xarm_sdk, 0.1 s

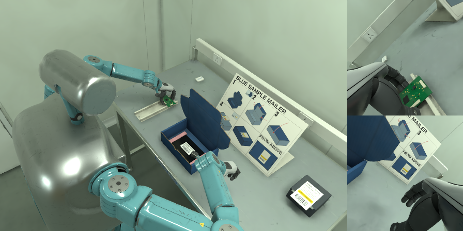R 473 -268 130, 0 0 -100, 99 -17 0, 49, tips 15 15 124, 21 78 126, 4 79 125. L 611 335 27, 0 0 -100, -100 -1 0, 48, tips 16 -15 124, 21 -78 126, 4 -77 126. Base. Camera -18 -615 1093, 40 56 -72, 82 -58 0
right.set_servo_cartesian([473.0, -267.7, 129.5, -179.8, 0.0, 80.5])
right.set_gripper_position(430)
right.move_thumb(15.1, 15.0, 124.5)
right.move_index(21.1, 78.4, 125.6)
right.move_middle(4.2, 78.8, 125.4)
left.set_servo_cartesian([610.5, 335.4, 27.0, 179.9, -0.1, -89.4])
left.set_gripper_position(422)
left.move_thumb(15.6, -14.8, 124.5)
left.move_index(20.7, -77.9, 125.6)
left.move_middle(4.1, -77.0, 125.8)
base.move(0.0, 0.0, 0.0)

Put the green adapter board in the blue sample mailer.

right.set_gripper_position(433)
right.move_thumb(15.2, 14.7, 124.5)
right.move_index(21.1, 78.6, 125.7)
right.move_middle(4.2, 79.0, 125.4)
left.set_servo_cartesian([610.5, 335.3, 27.0, 179.9, -0.1, -89.4])
left.set_gripper_position(405)
left.move_thumb(15.5, -15.5, 124.4)
left.move_index(20.7, -74.3, 125.6)
left.move_middle(4.1, -75.9, 125.7)
base.move(-0.1, 0.1, 0.0)
